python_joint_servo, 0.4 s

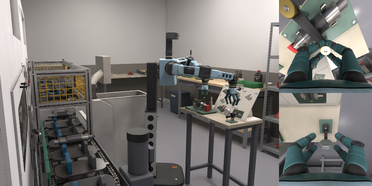R joints 87 37 -97 72 -90 78 -82, 577 -223 119, 3 2 -100, 47 -88 0, 46, tips 19 -31 131, 19 31 131, -19 31 131, -19 -31 131. L joints 104 44 -125 112 -90 63 144, 427 174 84, 0 0 -100, 19 98 0, 0, tips 19 7 130, 19 -8 130, -19 -10 131, -19 11 131. Torso joints 813. Base. Camera -54 -2251 568, -7 98 -18, 100 7 -1
right.servo_j([1.516, 0.644, -1.697, 1.262, -1.569, 1.365, -1.434])
right.gripper.move(0.046)
right.move_thumb(0.019, -0.031, 0.131)
right.move_index(0.019, 0.031, 0.131)
right.move_middle(-0.019, 0.031, 0.131)
right.move_ring(-0.019, -0.031, 0.131)
left.servo_j([1.814, 0.761, -2.177, 1.951, -1.569, 1.102, 2.514])
left.gripper.move(0.000)
left.move_thumb(0.019, 0.007, 0.130)
left.move_index(0.019, -0.008, 0.130)
left.move_middle(-0.019, -0.010, 0.131)
left.move_ring(-0.019, 0.011, 0.131)
torso.move(0.813)
base.move(0.000, 0.000, 0.000)

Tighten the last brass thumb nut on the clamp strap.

right.servo_j([1.514, 0.645, -1.698, 1.263, -1.570, 1.362, -1.433])
right.move_thumb(0.019, -0.031, 0.132)
right.move_ring(-0.019, -0.032, 0.131)
left.servo_j([1.805, 0.769, -2.168, 1.954, -1.574, 1.107, 1.437])
left.move_thumb(0.019, 0.002, 0.127)
left.move_index(0.019, 0.003, 0.125)
left.move_middle(-0.019, 0.003, 0.126)
left.move_ring(-0.019, -0.001, 0.126)
torso.move(0.815)
